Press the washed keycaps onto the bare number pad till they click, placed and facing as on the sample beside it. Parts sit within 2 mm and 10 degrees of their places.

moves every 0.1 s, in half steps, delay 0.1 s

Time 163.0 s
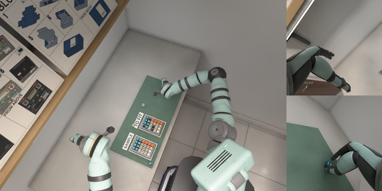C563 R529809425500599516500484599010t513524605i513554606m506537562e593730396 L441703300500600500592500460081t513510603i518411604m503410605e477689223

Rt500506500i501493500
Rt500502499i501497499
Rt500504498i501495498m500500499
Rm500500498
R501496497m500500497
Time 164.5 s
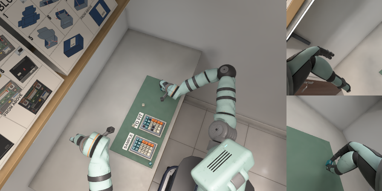C563 R524799413491598516447482583005t513526604i513550606m506537559e605720393 L441703300500600500592500460081t513510603i518411604m503410605e477689223

R480498443501426502500
R480498443501424502500
R480498443499424503500
R480498443499426503500
R483498451499434503500
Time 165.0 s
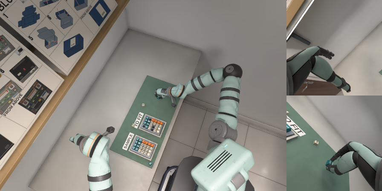C563 R518799397481598506406480527005t513526604i513550606m506537559e608717392 L441703300500600500592500460081t513510603i518411604m503410605e477689223

R486498465499452503500t501504499m500500499
R490498474500468504500
R491498478499474503500e465476503
R492498479498474501500
R495496481500474500500
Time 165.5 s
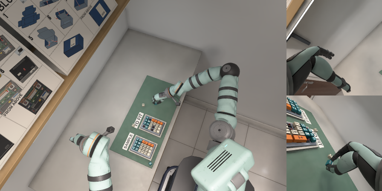C563 R514799389478597497403477490005t513526604i513550606m506537558e600713392 L441703300500600500592500460081t513510603i518411604m503410605e477688223

R492498473501466502500
R484496459501446502500e446492504
R480498448501432502500e436504506
R478500444498426501500e434516506
R476498445498426501500e431526505
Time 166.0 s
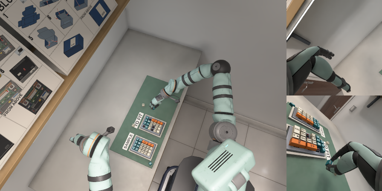C563 R510799379479597487420476445005t513526604i513550606m506537558e586712393 L441703300500600500592500460081t513510603i518411604m503410605e477689223

R479502446498430501500e423524500
R484506453498440501500e425518495
R489508466498458501500e440516493
R494508479498476501500
R498502490
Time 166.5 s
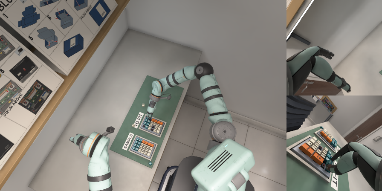C563 R505801367489597476460474412005t513526604i513550606m506537558e570716392 L441703300500600500592500460081t513510603i518411604m503410605e477688223

hold
hold
hold
R503506497501500504500t500502500i500498500
R507514495503502507500t500501500i500499500
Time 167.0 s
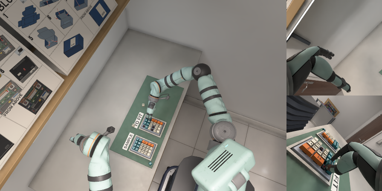C563 R505802367489596476461474412005t513526604i513550606m506537558e570717393 L441703300500600500592500460081t513510603i518411604m503410605e477689223

R506510498502502506500t500499500i500501500
R504502499t500498500i500502500
Rt500498500i500502500
R500496496504500499500t500497500i500503500
R501492497513500490500t500493500i500510499m500500501
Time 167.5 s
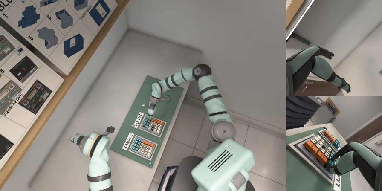C563 R506804367486596477461474412009t513524605i513552606m506537558e571718393 L441703300500600500592500460081t513510603i518411604m503410605e477689223

R501486502524500484500t500495500m500500502
R503486514525500486500i500506500e493472492
R508490521517498489500m499500503e499492498
R509494518512498491500
R504496511507500495500
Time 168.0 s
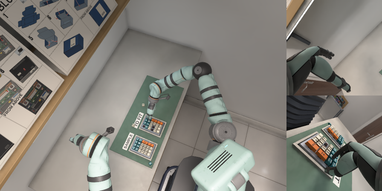C563 R507802371497600494460494408018t513518605i513561606m505537561e570712391 L441703300500600500592500460081t513510603i518411604m503410605e477688223

Re496508501
R501498497502500499500
hold
hold
R503504497
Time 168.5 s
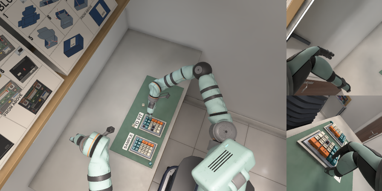C563 R507803372499600497460497408019t513518605i513561606m505537562e570712392 L441703300500600500592500460081t513510603i518411604m503410605e477688223

R501512497
R501514497
R502518499i499500500
R502520499
R501522502
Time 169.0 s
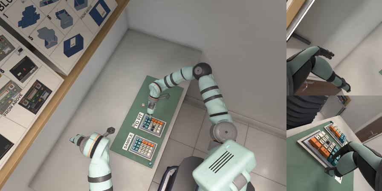C563 R507804371498600496460495408018t513518605i513559605m505537562e569714392 L441703300500600500592500460081t513510603i518411604m503410605e477689223

R501522504
Ri500503502
Ri500504502
hold
R503518503i499505502
R503502503i499506502
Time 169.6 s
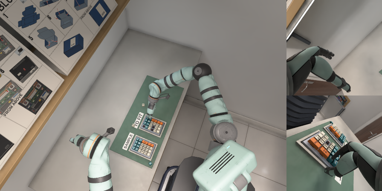C563 R507804371498600495460495408017t513518605i513558605m505537562e569714392 L441703300500600500592500460081t513510603i518411604m503410605e477689224

R501486502
R486476492506500498500i499505501
R469472480507500497500i500500499
R441482463511500496500i500497499
R417492451515500494500
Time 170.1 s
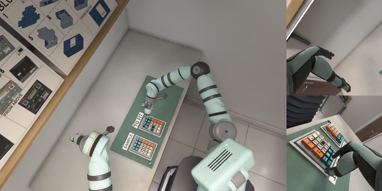C563 R500800368501600501460501408019t513518605i513562606m505537562e563710389 L441703300500600500592500460081t513510603i518411604m503410605e477688223

R405506449519500493500
R408520450517500493500i500499500
R431526460512500498500
R458524475508500499500
R482514488
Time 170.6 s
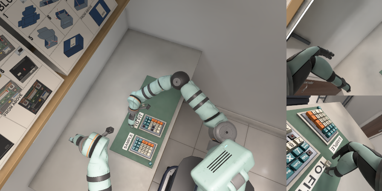C563 R479805358507599514461515409019t513518605i513561605m505537562e540713377 L440703300500600500592500460081t513510603i518411604m503410605e477688223

hold
hold
hold
hold
hold
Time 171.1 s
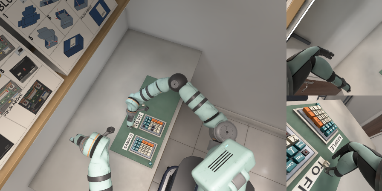C563 R478806357506599514461515409019t513518605i513561605m505537562e539714376 L441703300500600500592500460081t513510603i518411604m503410605e477688223

R502498499
hold
R502496499
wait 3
R504510499t500505500i500494500
R504520499
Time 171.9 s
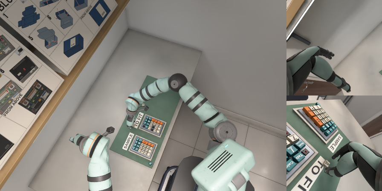C563 R478806357506599514461515409018t513518605i513561606m505537562e539715377 L441703300500600500592500460081t513510603i518411604m503410605e477688223

R504516499t500505500i500494500
R504508499t500505500i500494500
Rt500504500i501494500
Rt500505500i501494500
Rt500505500i501493500
